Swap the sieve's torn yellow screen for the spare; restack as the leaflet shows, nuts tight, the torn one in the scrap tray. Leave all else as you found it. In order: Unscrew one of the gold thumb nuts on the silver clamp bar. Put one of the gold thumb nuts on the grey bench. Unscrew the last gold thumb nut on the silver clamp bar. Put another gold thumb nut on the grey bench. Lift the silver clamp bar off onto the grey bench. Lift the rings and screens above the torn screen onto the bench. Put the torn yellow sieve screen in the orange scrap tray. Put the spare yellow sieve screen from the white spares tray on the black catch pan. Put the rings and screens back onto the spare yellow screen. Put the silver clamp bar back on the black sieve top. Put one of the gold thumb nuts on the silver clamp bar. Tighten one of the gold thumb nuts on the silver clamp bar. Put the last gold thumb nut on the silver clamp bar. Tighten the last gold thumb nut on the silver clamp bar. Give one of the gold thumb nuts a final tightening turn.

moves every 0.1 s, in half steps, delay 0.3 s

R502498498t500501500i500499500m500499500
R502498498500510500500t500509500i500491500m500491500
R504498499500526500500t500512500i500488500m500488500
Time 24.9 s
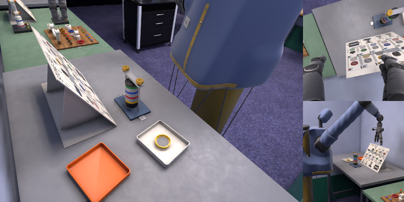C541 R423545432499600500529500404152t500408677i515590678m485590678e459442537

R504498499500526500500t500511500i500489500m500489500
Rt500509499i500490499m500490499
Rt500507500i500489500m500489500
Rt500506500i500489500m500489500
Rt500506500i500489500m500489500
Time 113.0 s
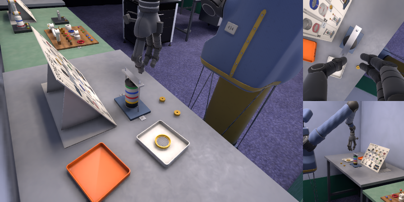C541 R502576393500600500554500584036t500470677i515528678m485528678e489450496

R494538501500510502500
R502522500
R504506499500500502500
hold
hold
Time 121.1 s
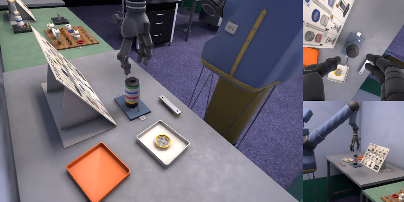C541 R494580393501600500551499586070t500453677i515545678m485545678e487451497

hold
R504498499
hold
hold
hold
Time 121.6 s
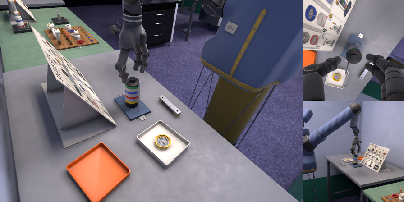C541 R493587393500600500550500587070t500453677i515545678m485545678e484456495

hold
R502516502
R502534502
R502544502e486524486
R502542500
R504542501
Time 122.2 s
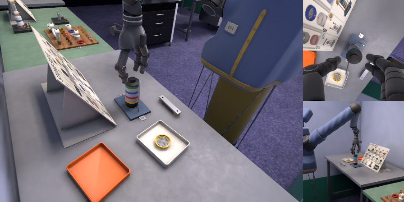C541 R492588393500600500550500587070t500453677i515545678m485545678e483457495

R502540500
R502538500
R502538500
R502538500e490522484
R502538500e490522484
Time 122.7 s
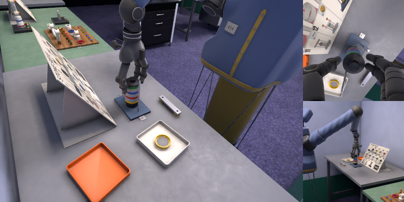C541 R492601394500600500550500587070t500453677i515545678m485545678e479463491

R504532499e483532491
R504524501e480536497
R502512500e486526500
Re494512499
hold
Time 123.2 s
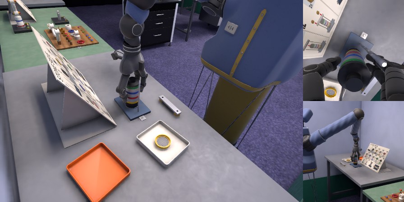C541 R492612394500600500550500587070t500453677i515545678m485545678e476470488

Rt500504500i500496500m500496500
Rt500505500i500495500m500495500
R502498500t500505500i500495500m500495500
Rt500505500i500495500m500495500
Rt500505500i500495500m500495500
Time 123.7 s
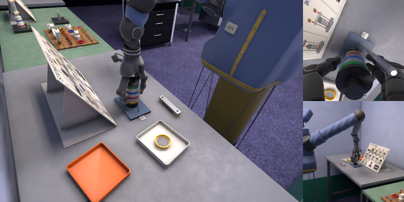C541 R492613394500600500550500587069t500453677i515545678m485545678e475472488

Rt500505500i500495500m500494500
Rt500505500i500495500m500494500
Rt500499500i500495500m500494500
Rt500499500i500495500m500499500
Ri500495500
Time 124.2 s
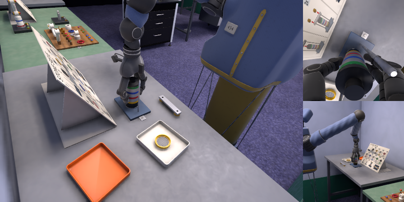C541 R492613394500600500550500587054t500461677i515537678m485538679e475472488

Rt500507499i500497499m500496499
Rt500513497i500494498m500491497
Rt500518496i500490497m500487497
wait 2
R504484501i500489497
R505470505m500487497
R515466522
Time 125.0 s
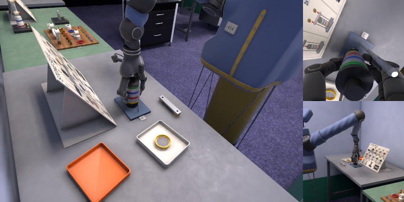C541 R492614394500600500550500587048t500463676i515533678m485534678e474473488

R526472542
R534482555
R538492560
R538500562e496496540
R538506562e497498536
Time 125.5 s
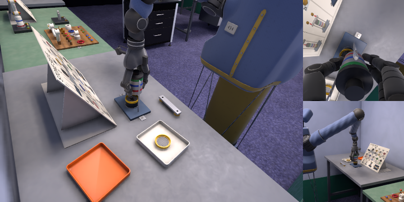C541 R496608400500600500550500587048t500463676i515533678m485534678e475469494

R536516560
R534528555
R531540551e479538519
R528548544502498500500e465564517
R523548536e464568513
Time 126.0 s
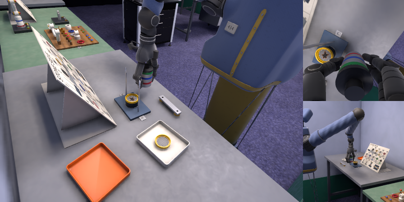C541 R506611417500600499550501587048t500463676i515533678m485534678e474468505

R517542525e477546503
R512530514e488528496
R508516503e492518499
R504504501e496510501
Re499504504
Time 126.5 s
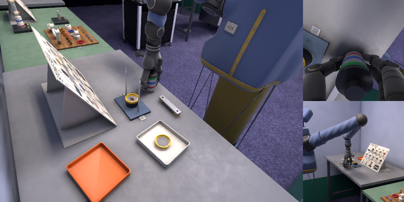C541 R511624427500600500549500587048t500463676i515533678m485534678e467481509

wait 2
R502500498t500512497i500492498m500491498
R502498498t500504499i500497499m500497499
Rt500499500i500501500m500501500
Rt500498500i500502500m500502500
Rt500496500i500503500m500503500
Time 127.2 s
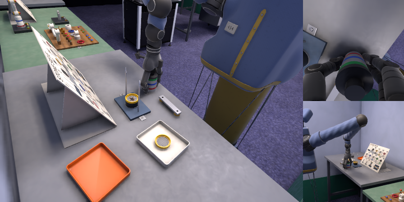C541 R512625427500600500549500587049t500463676i515533678m485535678e467483508

Rt500496500i500504500m500504500
Rt500492500i500510500m500509500
Rt500495500i500508500
hold
R502496500t500499500m500502500
R502484500
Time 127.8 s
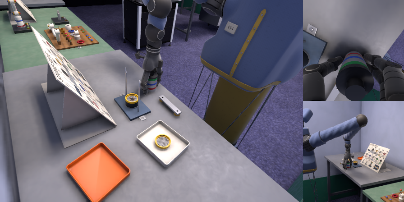C541 R512625427500600500549500587063t500456676i515541678m485541678e467483508

R504470501
R504462499
R502460498
R502460500
R502460500e512476518
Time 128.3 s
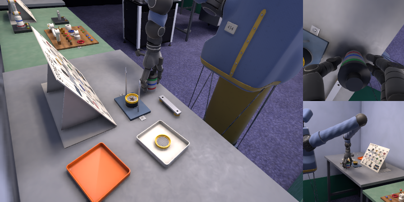C541 R512621427500600500549500587068t500454676i515544678m485545678e468481509

R502460498e512474516
R504460499e512480518
R504458499e511482520
R502456498e511480520
R499446494t500504500i500497500m500497500e513474520
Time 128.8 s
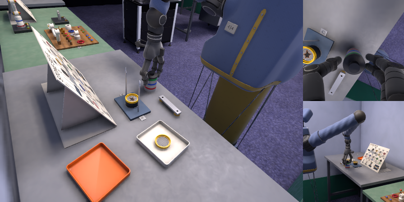C541 R512611427499600500549500587068t500454676i515544678m485545678e471474513

R494438483t500500501i500500501m500499500e518472517
R483442461t500501500i500499500m500499500e516476498
R470456441t500499500e510484475
R457476419e503494448
R451498404e498506429
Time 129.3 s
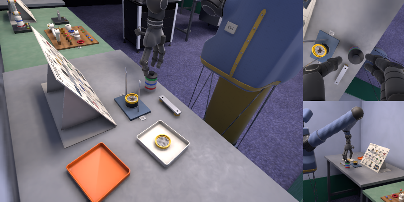C541 R510597424499600500549501587065t500456677i515543678m485544678e476466518

R451522406i500501500e493522422
R456540415e491532424
R467556435e485542435
R478566456e481546451
R489560478e482540469
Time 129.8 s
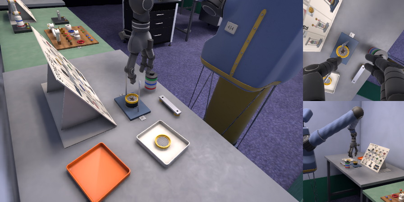C541 R497596402500600501549499587066t500455677i515543678m485544678e477465502

R499544494
R504522501
hold
hold
hold
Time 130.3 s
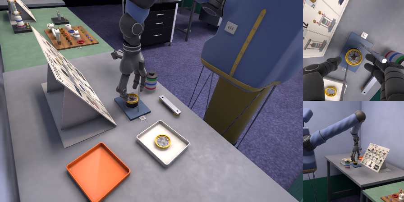C541 R492611393500600501549499587066t500455677i515543678m485544678e473474489

hold
R502510500
R502522502
R502522500
R502518500
hold
